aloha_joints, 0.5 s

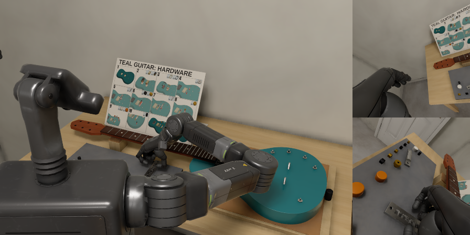R joints 71 52 -68 103 89 -61 -23, 483 -155 14, 0 0 -100, 38 93 0, 20, tips 17 23 107, 17 71 108, 6 44 74, -10 40 66, -21 39 59. L joints 137 51 -67 94 95 -116 46, 390 269 460, 1 -1 -100, -100 0 -1, 96, tips 15 12 123, 21 -106 124, 4 -106 125, -13 -107 122, -28 -104 102. Torso joints 228. Base. Camera -529 -263 817, 86 2 -51, 1 -100 -2
[2.394, 0.885, -1.167, 1.648, 1.662, -2.017, 0.799, 1.00, 0.015, 0.012, 0.123, 0.021, -0.106, 0.124, 0.004, -0.106, 0.125, -0.013, -0.107, 0.122, -0.028, -0.104, 0.102, 1.237, 0.901, -1.185, 1.801, 1.557, -1.060, -0.400, 0.21, 0.017, 0.023, 0.107, 0.017, 0.071, 0.108, 0.006, 0.044, 0.074, -0.010, 0.040, 0.066, -0.021, 0.039, 0.059, 0.228, 0.000, 0.000, 0.000]

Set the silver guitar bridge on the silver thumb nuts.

[2.394, 0.885, -1.167, 1.648, 1.662, -2.017, 0.799, 1.00, 0.015, 0.012, 0.123, 0.021, -0.106, 0.124, 0.004, -0.106, 0.125, -0.013, -0.107, 0.122, -0.028, -0.104, 0.102, 1.231, 0.906, -1.186, 1.805, 1.552, -1.055, -0.397, 0.20, 0.017, 0.023, 0.107, 0.017, 0.071, 0.108, 0.006, 0.044, 0.074, -0.010, 0.040, 0.066, -0.021, 0.039, 0.059, 0.228, 0.000, 0.000, 0.000]
